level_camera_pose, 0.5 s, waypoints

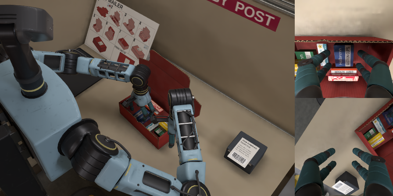R 100 953 630, 0 100 0, -2 0 100, 40, tips 18 -28 131, 19 28 131, -19 28 131, -19 -28 131. L -29 1061 842, 0 100 0, -66 0 75, 63, tips 19 40 131, 19 -40 131, -19 -40 131, -19 40 131. Base. Camera 1919, 0 76 65, 100 0 0
R525738408500600500498500600040t500500500i500500500m500500500r500500500 L493765460500600500434500575063t500500500i500500500m500500500r500500500 B500500500

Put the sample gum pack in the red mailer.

Rt500499500 L478750481500600500469500595054t500498499i500505500m500505500r500496500
